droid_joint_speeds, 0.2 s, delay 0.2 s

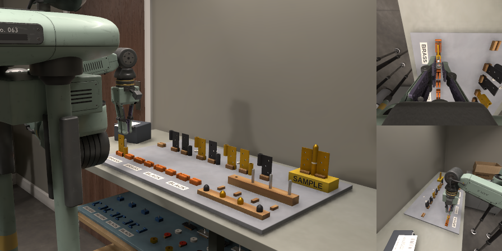R joints -91 106 74 104 71 101 79, 599 272 120, 0 0 -100, 99 -10 0, 13. Torso joints 618. Base. Camera -294 -798 425, 74 64 -21, 66 -75 2

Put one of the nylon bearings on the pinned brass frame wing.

[0.00, 0.00, 0.00, 0.02, 0.00, 0.00, -0.01, 1.00, 0.000, 0.000, 0.000, 0.00]
